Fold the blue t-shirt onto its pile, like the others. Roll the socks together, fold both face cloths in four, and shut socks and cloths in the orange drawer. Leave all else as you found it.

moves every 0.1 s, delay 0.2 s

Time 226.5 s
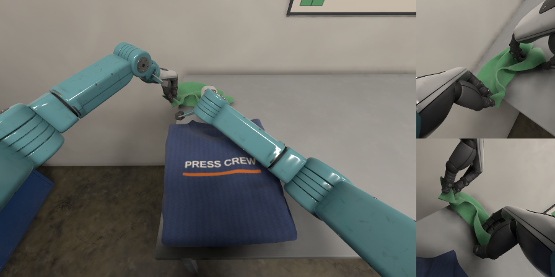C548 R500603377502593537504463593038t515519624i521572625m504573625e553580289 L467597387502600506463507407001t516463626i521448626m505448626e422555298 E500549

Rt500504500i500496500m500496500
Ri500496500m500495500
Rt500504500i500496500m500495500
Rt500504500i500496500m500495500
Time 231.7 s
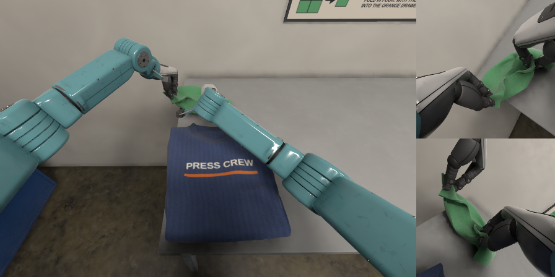C548 R500602382502593538504462592000t514536625i522549625m504547626e552576291 L467595390502600507463507407000t516463626i521448626m505448626e425552300 E500549

R500478500e496473496 L500478500e511474496
R500479500e496473496 L500480500e511475496
R500479500e496473496 L500480500e512474496
R500479500e496472496 L500479500e513473496
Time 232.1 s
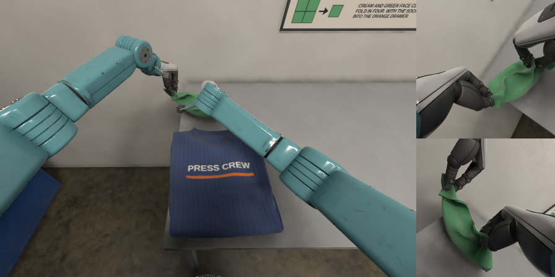C548 R500602386501593538504462592000t514536625i522549625m504547626e550574293 L467595394502600507463507407000t516463626i521448626m505448626e429550302 E500549

R500479500e496472496 L500478500e515471496
R500480500e495472496 L500481500e517471496
R500485500e494473495 L500485500500500500500e522471496
R500492500499500500500e495482498 L500492500e519479498
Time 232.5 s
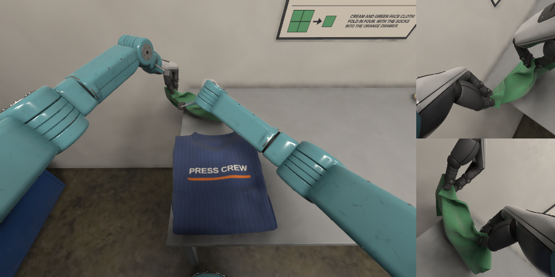C548 R500603390501593538504462592000t514536625i522549625m504547626e549572295 L467596398502600507463507407000t516463626i521448626m505448626e436548304 E500549

Re498493499 Le511491499
L500501501
L500500501500500500500
hold
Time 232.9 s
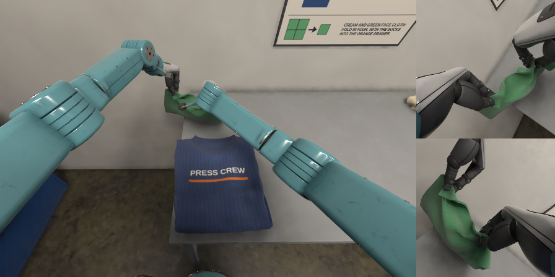C548 R500606392501593537504463593000t514536625i522549625m504547626e547573296 L467599400502600507463507407000t516463626i521448626m505448626e440549305 E500549

hold
hold
hold
hold
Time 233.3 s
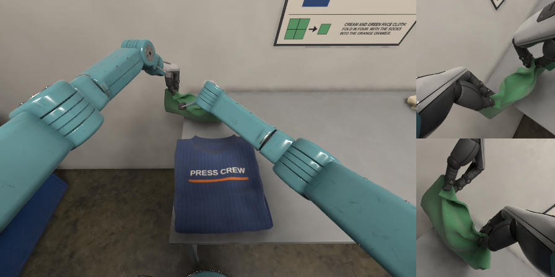C548 R500606392501593537504463593000t514536625i522549625m504547626e547573296 L467598400502600507463507407000t516463626i521448626m505448626e440548305 E500549

hold
R502494500e505497503 L499495500501499500500
R503487500501500499500e511493506 L499489499502498499500
R505479499501499499500e516490508 L500484498503497499500
R507476499501498500500e518489508 L501481497504497498500
R508474499e516490506 L501479495505497498500
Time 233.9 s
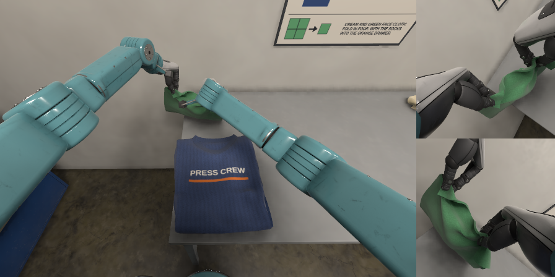C548 R501602391502592538504462592000t514536625i522549625m504547626e551570298 L467595399503600509465509407000t516463626i521448626m505447626e434549305 E500549

R508474498501499500500e514492504 L501479493504496498500
R508474497 L501479493504496498500
R509474498501498500500 L502478494505497498500
R509475498 L502479493505497498500
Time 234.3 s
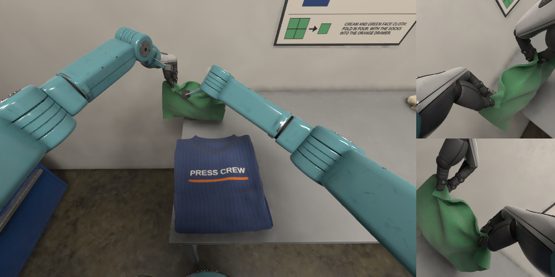C548 R504591391501592539502461592000t514536625i522549625m504547626e558567300 L468586398504599515471516406000t516463626i521448626m505447626e425549303 E500549

R509476497501499500500 L502479492504496498500
R509476496501499499500 L501479492504496499500
R510476496501498500500 L502479492505496499500m500515491
R511476495502498500500 L503480490505496499500
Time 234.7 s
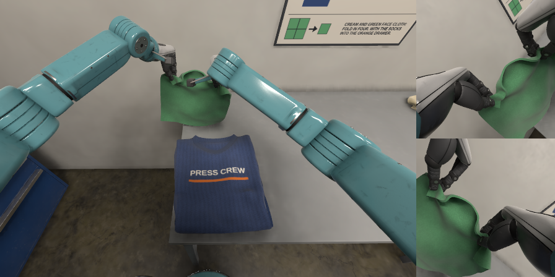C548 R507582390500591541500459591000t514536625i522549625m504547626e561565301 L468579395506598521476522406000t516463625i521448626m505447626e420549302 E500549

R512477494502498500500 L504480489505496499500
R512477493501498500500 L504480488505496499500e491494498
R512477492501498500500 L504480486505496500500
R513477490502498499500 L504480485505495500500
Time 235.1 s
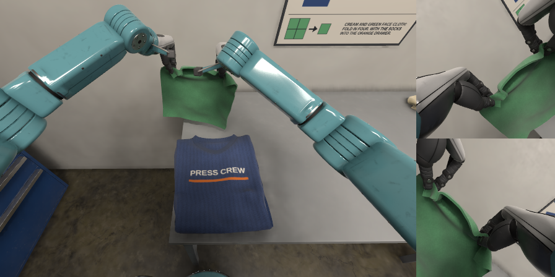C548 R512570387498590543497457590000t514536625i522549625m504547626e568562301 L470569391506595530482531406001t516463625i522448626m507447626e415547301 E500549

R514478489502498499500 L505480485505495500500
R515479489501498499500 L505480484504495500500
R515480489501498500500 L504481484504496500500
R513483491501498500500 L502485487504496500500
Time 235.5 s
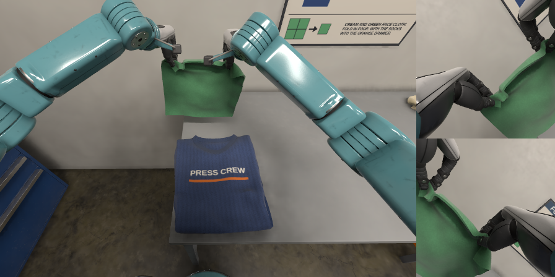C548 R517560383497589546494454589000t514536625i522549625m504547626e574561301 L473560384505593537488538408001t516463625i522448626m507447626e413546300 E500549

R510489494501499499500 L500490492
R507494498 L498495497501498501500
hold
hold
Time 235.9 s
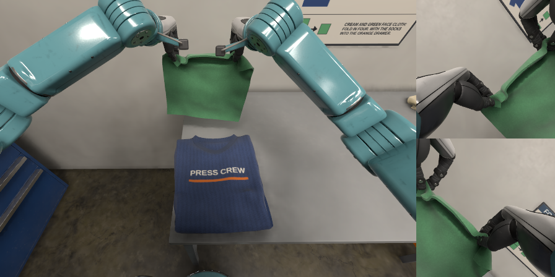C548 R520554380495588547492453588000t515536625i522549625m504547626e578560301 L476554380505591542492542410001t516463625i522448626m507446626e412545300 E500549

R504501501 L495501501
hold
hold
hold
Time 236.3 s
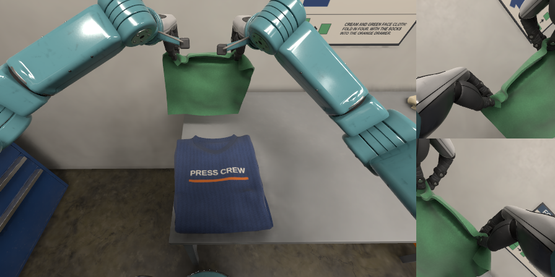C548 R520554379495588547492453588000t515536625i522549625m504547626e578559301 L476554379505590542492543410001t516463625i522448626m507446626e412545300 E500549

hold
hold
hold
hold
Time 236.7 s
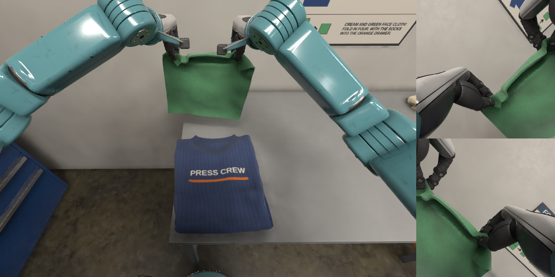C548 R520554379495588547492453588000t515536625i522549625m504547626e578559301 L476554379505590542492543410001t516463625i522448626m507446626e412545300 E500549

hold
hold
hold
hold
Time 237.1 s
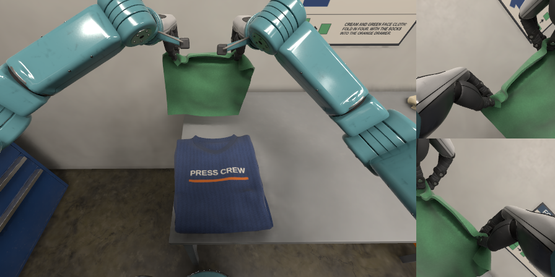C548 R520554379495588547492453588000t515536625i522549625m504547626e578560301 L476554379505590542492543410001t516463625i522448626m507446626e412545300 E500549

hold
hold
hold
hold
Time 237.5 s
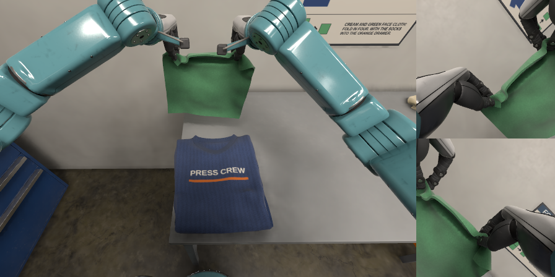C548 R520554379495588547492453588000t515536625i522549625m504547626e578559301 L476554379505590542492543410001t516463625i522448626m507446626e412545300 E500549

hold
R503500496499501499500 L496500497499498501500
R503499490 L497499491498498501500
R502498484498502499500 L498498484498498501500
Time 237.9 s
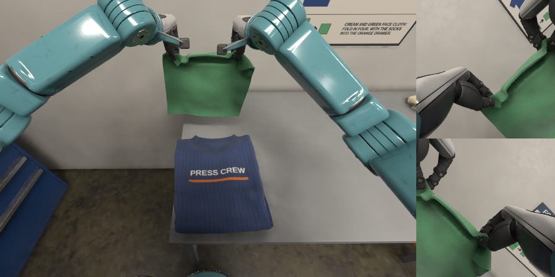C548 R520554379495588547492453588000t515536625i522549625m504547626e578559301 L476554379505590542492543410001t516463625i522448626m507446626e412545300 E500549

R501497480497503499500 L499497480498498501500
R499497477 L500497478497497501500e496494499
R499497478498502499500 L500497478
R500498482497502499500 L500498482497498501500
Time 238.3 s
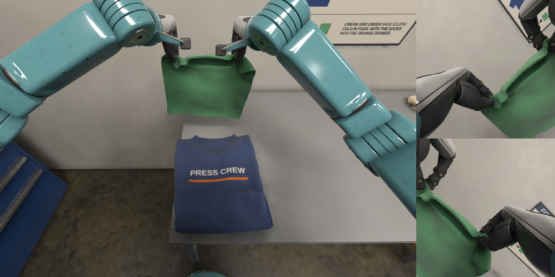C548 R520553373496589545493455589000t514536625i522549625m504547626e578560300 L476553373504591541493541409001t516463625i522448626m507446626e411545300 E500549

R499498488 L500499488
R499499494 L500500494
R500500498
hold
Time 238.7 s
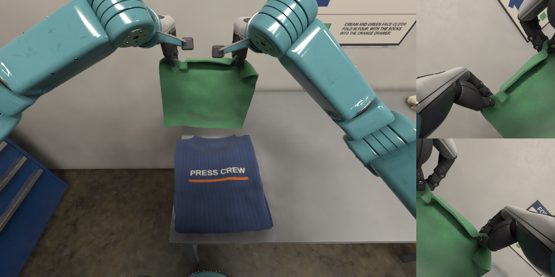C548 R519551365498590543495457590000t514536625i522549625m504547626e578560301 L477551365503593538496538408001t516463625i522448626m507447626e410543299 E500549

hold
hold
hold
B500498500
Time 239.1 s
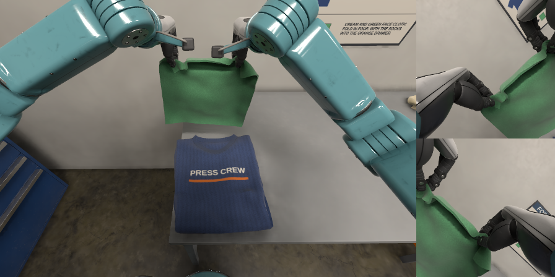C548 R519551365498590543495457590000t514536625i522549625m504547626e578560301 L477551364503593538496538407001t516463625i522448626m507447626e410543299 E500549

B498493500
B496485500
B493476500
L501500500 B491468500
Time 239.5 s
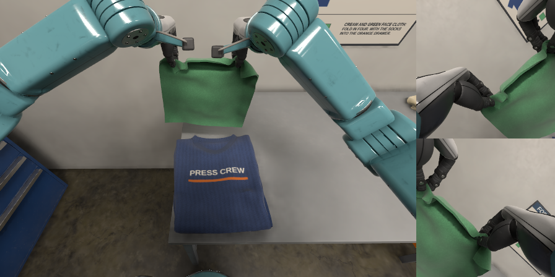C549 R519551365498591542495458590000t514536625i522549625m504547626e580560300 L477551364503593538496538407001t516463625i522448626m507447626e412543299 E500549

B490460500
B488454500
B486448500
B485443500
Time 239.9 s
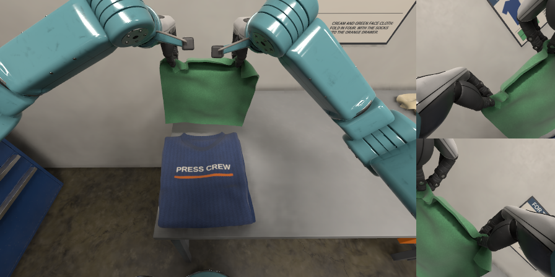C548 R519551365498590543495457590000t514536625i522549625m504547626e581560300 L477551364503593538496538407001t516463625i522448626m507447626e414543299 E500549

B484439500
B483436499
B482434499
B482434500
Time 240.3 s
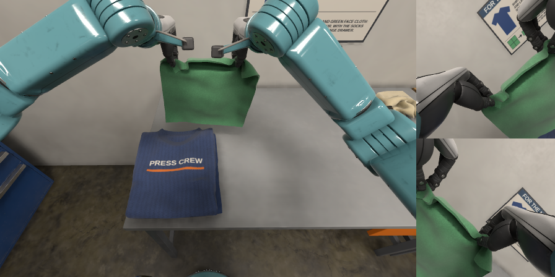C548 R519551365498590543495457590000t514536625i522549625m504547626e582560300 L477551364503593538496538407001t516463625i522448626m507447626e414543299 E500549

B482434500
B483435500
B483437500
B484441500
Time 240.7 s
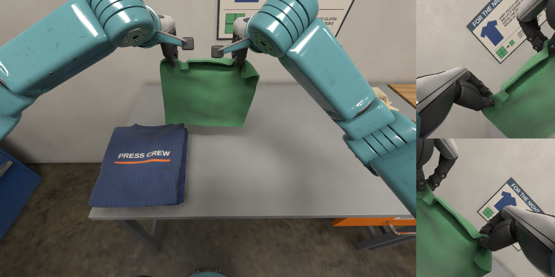C548 R519551365498590543495457590000t514536625i522549625m504547626e582560300 L477551364503593538496538407001t516463625i522448626m507447626e414543299 E500549

B486446500
B487451500
B488457500
B490464500
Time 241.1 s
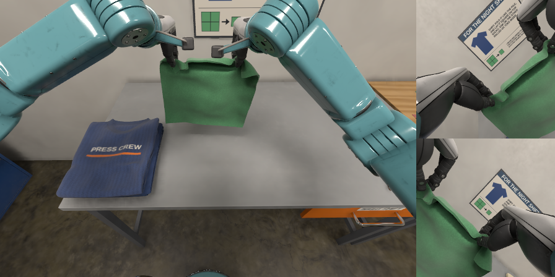C548 R519551365498590543495457590000t514536625i522549625m504547626e578560301 L477551364503593538496538408001t516463625i522448626m507447626e410543300 E500549

B493472500
B495480500
B497488500
hold
